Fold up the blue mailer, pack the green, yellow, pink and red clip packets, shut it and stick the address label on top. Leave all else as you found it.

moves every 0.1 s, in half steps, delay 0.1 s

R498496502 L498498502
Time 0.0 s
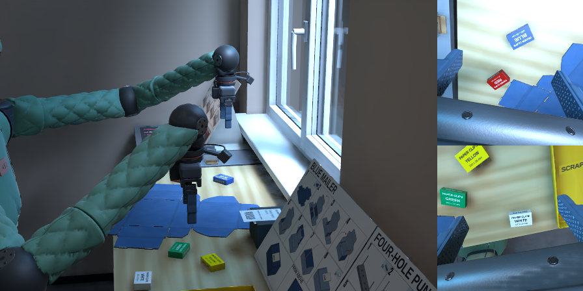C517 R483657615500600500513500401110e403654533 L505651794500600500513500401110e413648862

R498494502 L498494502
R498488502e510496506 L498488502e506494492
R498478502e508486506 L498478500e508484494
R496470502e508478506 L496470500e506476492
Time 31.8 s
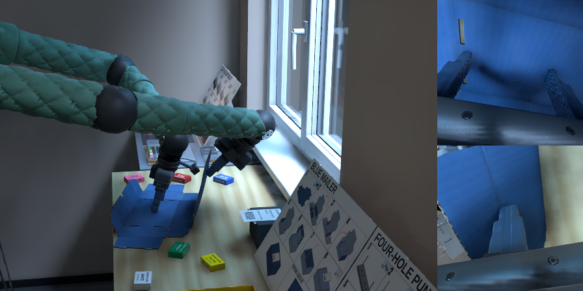C517 R492670719430571507571570494000e435598637 L452700730474597503490500400090e409614836

R496504498500500500505
hold
hold
hold
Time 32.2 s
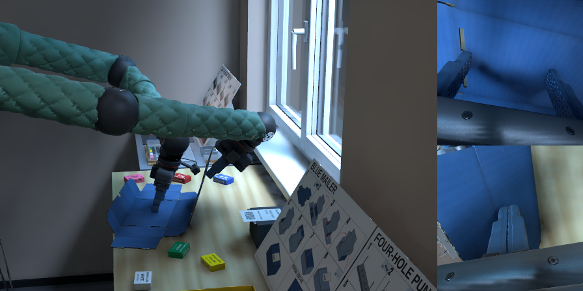C517 R492671719430571507571570494000e435599636 L452700730474596503490500400090e409614836

hold
hold
L496514498500500494500
R492500499 L496526498499500488500
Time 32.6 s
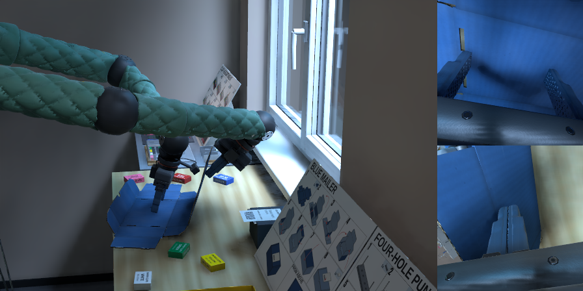C517 R491671719430571507571570494000e435598636 L452700730475597503490500400090e409614837

R468502498500500502500 L494526500
R450510499500500506500 L494526500500498498500
R460540497
R482568499e494544530
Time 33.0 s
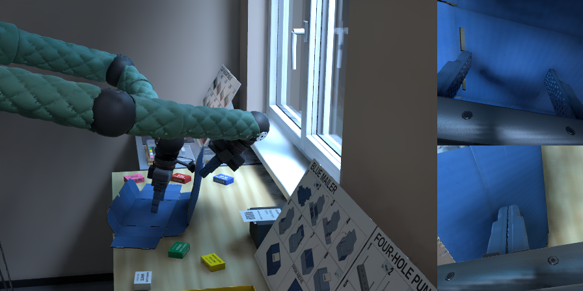C517 R484672719429570507570572494000e434602632 L452700730481598502490500400090e408614838

R496586498e493548547
R498586500e491554553 L494526500
R494580498e489550547
R490566499e489542539
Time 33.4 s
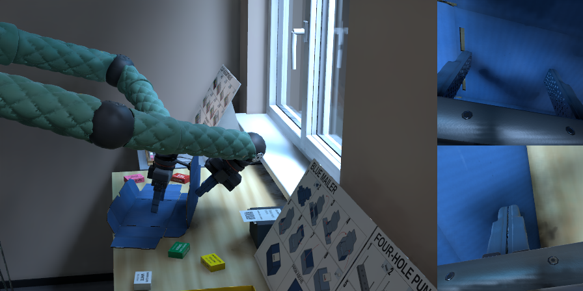C517 R484691719428569507569572494000e432611638 L452700730480598502490500400090e408614838

R486532499
R482502499
R482484499
R484474499
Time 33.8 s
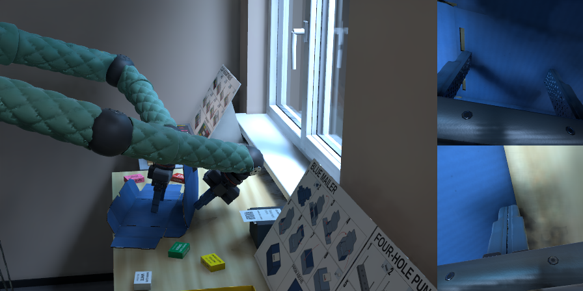C517 R482696719428569507569572494000e431612636 L452700730480598502490500400090e408614838

R484468499
R478468499
R472468500
R468472500e501492492 L494526500500498498500
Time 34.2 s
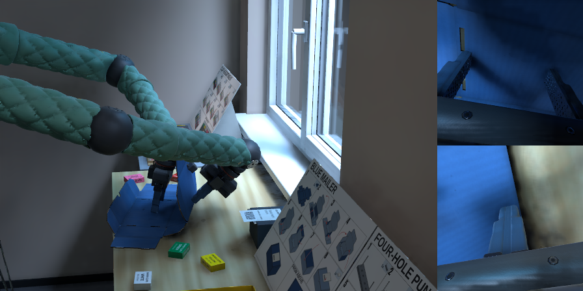C517 R480690719429570507570571493000e432609631 L452700730480598502490500400090e408614838

R464476502 L496528500499498488500
R458480503 L496528500498498476500
R452486503 L496528500498498470500
R450492503 L496528500498498468500e487512513
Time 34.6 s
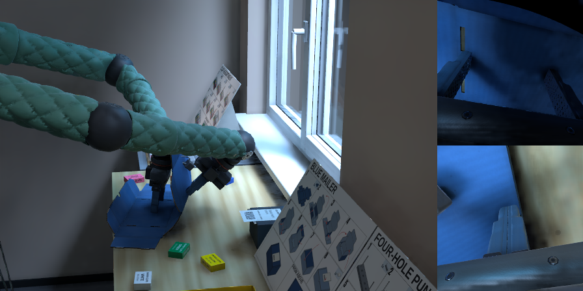C517 R475684720429570507570571493000e432606626 L452700730493600501490500400090e406614841

R448498503 L498526500498498470500
R446504504 L498524500498500470500
R448512503e495512488 L498524500498500470500
R450518503e495510488 L498524500498500472500
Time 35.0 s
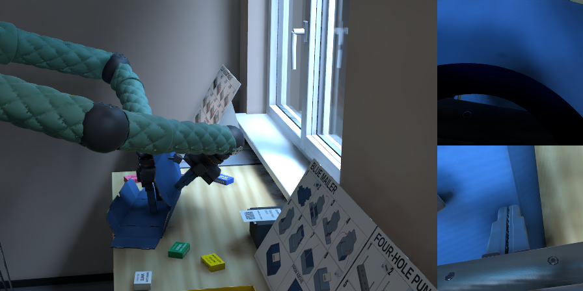C517 R466681721428569507569572494001e431606621 L452700730518598499490500400090e403614846

R456522501 L498524500499500480500
R464520500 L498524500499500488500
R468520500
R470520500
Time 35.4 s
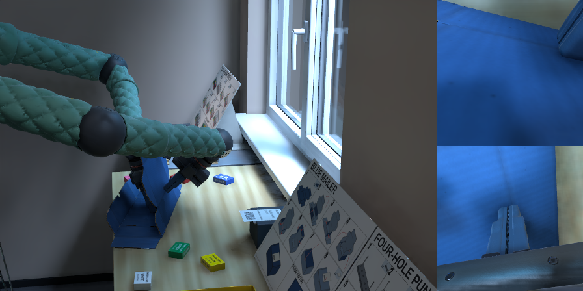C517 R459684722428569507569572494001e430608618 L452700730532595497490500400090e401615848

R478516499
hold
hold
hold
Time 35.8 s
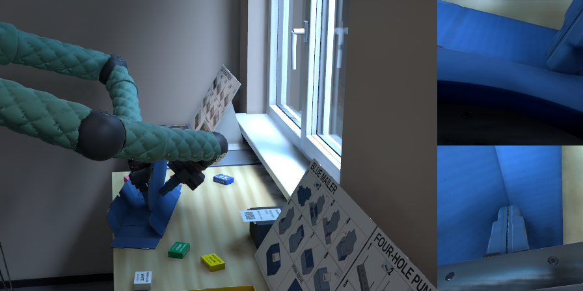C517 R456686722428569507569572494000e430609617 L452700730532595497490500400090e400615848

R534488494
R575476487e513488547
R597480480e514486557 L500526500
R594496470e508498556
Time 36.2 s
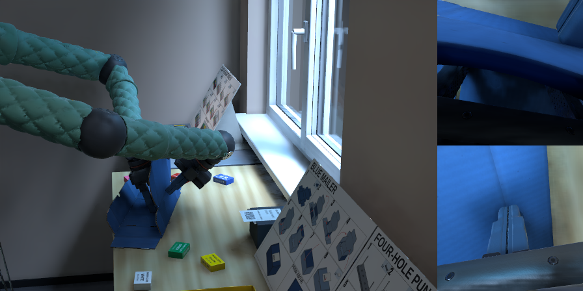C517 R467684720428569507569572494000e431606623 L452700730532595497490500400090e401615848

R572512441502504498500e501508520
R549516417506506498500e493510478
R533514402508508497500e487512455
R524508402510510495500e484510441
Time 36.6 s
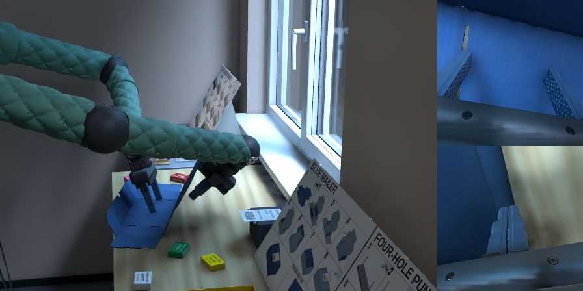C517 R481687707429569511569572494000e430607618 L452700730531595497490500400090e401615848

R516500403513514491500e477508419
R509492401517516489500e467504402
R507486401519518489500e463502402
R506488405517518487500e460504406
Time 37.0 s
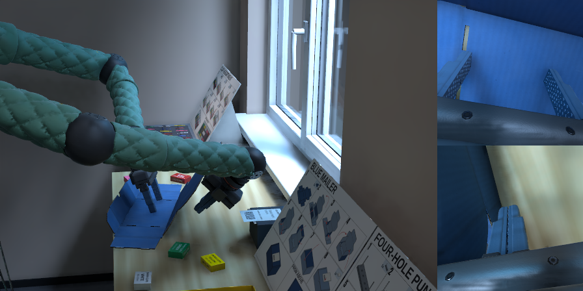C517 R485686685436572526573568494000e423607594 L452700730531595497490500400090e401615848

R495494428515514481500e458500415
R485500451512510475500e457500421
R478500475508506469500
R473504490504506468500
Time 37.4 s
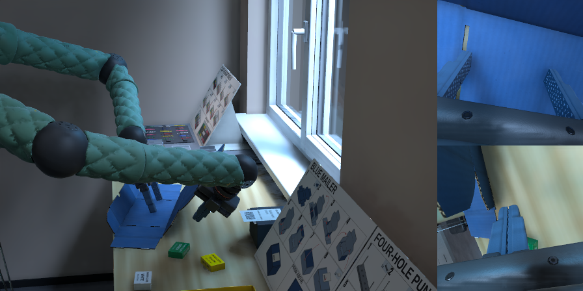C517 R483686671451578540583556493000e412605575 L452700730531595497490500400090e400615848

R472508496504506466500
R470514500506504464500
R464522504504502464500
R461530511504502466500e468506464
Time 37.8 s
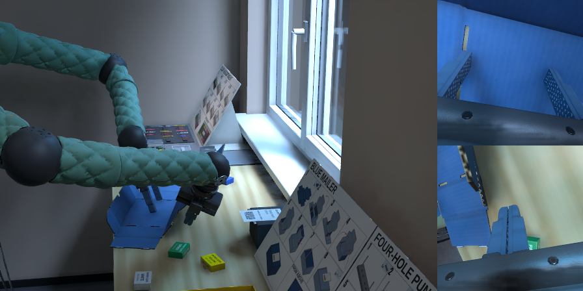C517 R477689670475586543594532491000e402605561 L452700730531595497490500400090e401615848

R465536520502502466500
R474536526500500466500
R485520519501500478500
R493506509
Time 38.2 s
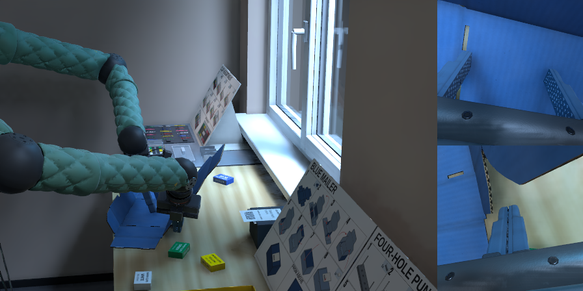C517 R470696674497590544599508491000e398606556 L452700730531595497490500400090e401615848

hold
hold
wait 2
R500496502
R500496504
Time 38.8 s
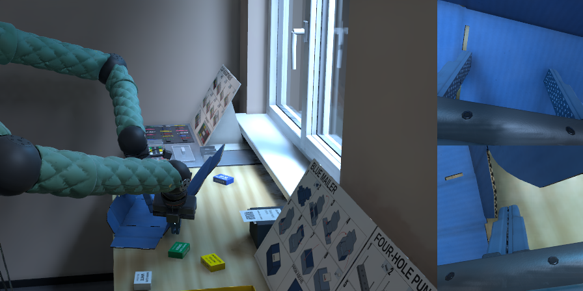C517 R470696675498589545599507491000e398606556 L452700730531595497490500400090e401615848

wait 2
R500498500
hold
R487502509
R463510520500500498500
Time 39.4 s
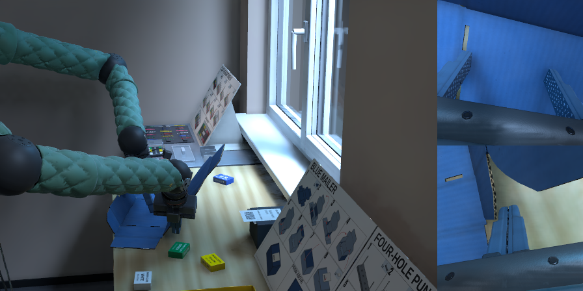C517 R470696675498589545599507491000e398606556 L452700730531595497490500400090e401615848

R452506525497500490500
R451490519493500480500
R452484525488500475500e504484498
R458476537484502473500
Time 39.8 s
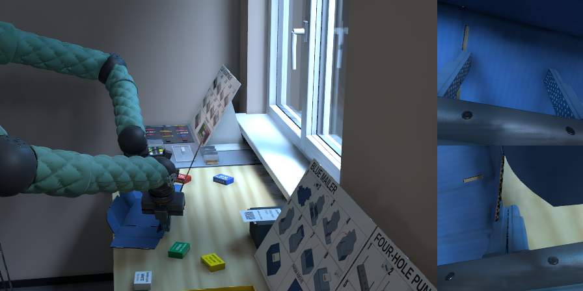C517 R461695679507591542600496491000e396604554 L452700730531595497490500400090e400615848

R469476552482502473500
R478478566482502473500
R494490569484504477500
R513504571489504483500
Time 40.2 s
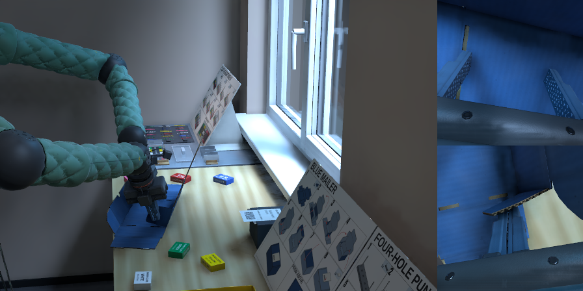C517 R455691691526592530597476491000e403605562 L452700730531595497490500400090e401615848

R530516560491502489500
R543526543494502496500
R521514513496500502500e520502531
R470484474498500506500e491482479
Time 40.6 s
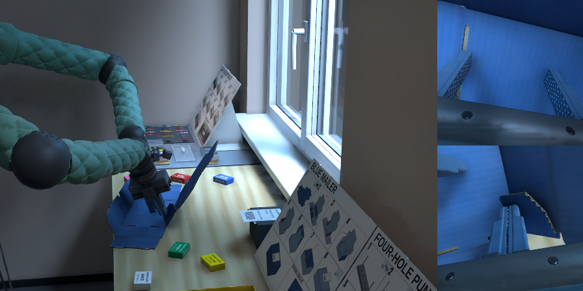C517 R462695702532592524595470491000e410608573 L452700730531595497490500400090e401615848

R432470444499500508500e468476446
R419478431499500510500e458482439
R418482437497502510500e458484443
R412476450497502510500e463484452
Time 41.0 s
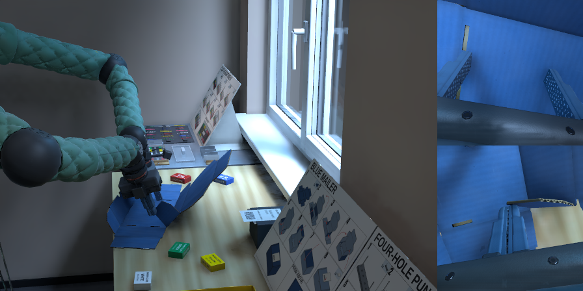C517 R448691690526594522596475491000e402604560 L452700730531595497490500400090e400615848

R408472466497500510500e469484462
R402472476497500510500e474490470
R399480487497500508500e478498475
R398494497e483512487
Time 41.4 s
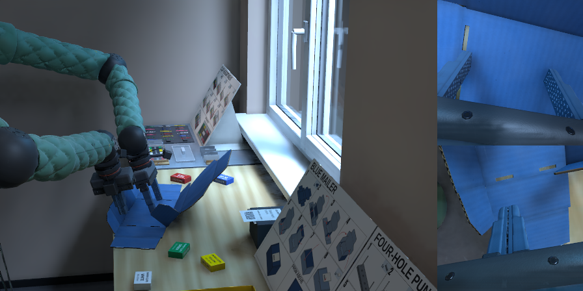C517 R428685683520596520598481491000e395601552 L452700730531595497490500400090e401615848

R418514503e490522497
R464540502e496528504
R502550500e501526508
R518542499e503518508
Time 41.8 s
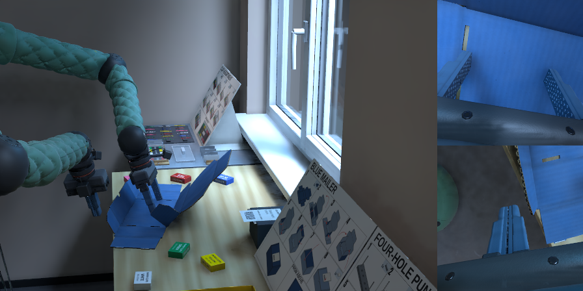C517 R415690683519596519598482491000e393607552 L452700730531595497490500400090e401615848

R540526497502500502500e504504506
R566512496506500506500e506490502
R578496503509500509500e515484509
R573486517507500514500e530484524
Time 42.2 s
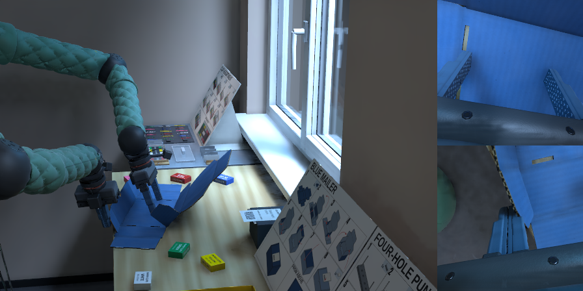C517 R426695683516596522599486491000e394605553 L452700730531595497490500400090e401615848

R557484540505500516500e543490539
R540482559503500518500e552498557
R519488571503500516500e552506563
R497500572501500512500
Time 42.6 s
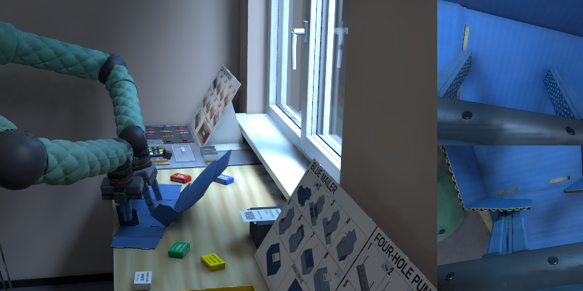C517 R437692692504597526600499491000e404604563 L452700730531595497490500400090e401615848

R476510564501500508500
R459518551500500506500
R482510523496500502500
R528488494486500499500
